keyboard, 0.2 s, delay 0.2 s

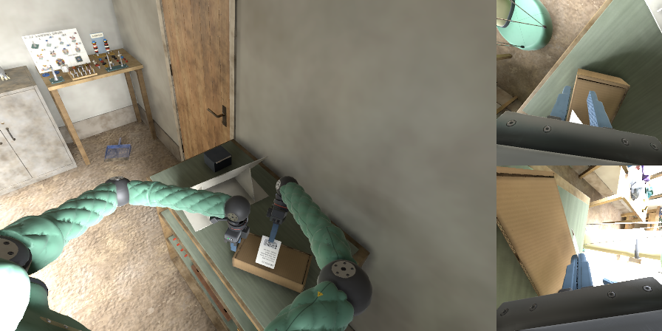R 130 947 612, -26 72 -65, -27 -70 -67, 0. L -9 963 596, -1 100 -3, 38 4 93, 30. Base. Camera 1135, 3 68 73, 100 -4 0

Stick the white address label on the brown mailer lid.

R> d3 f10 w4 x1
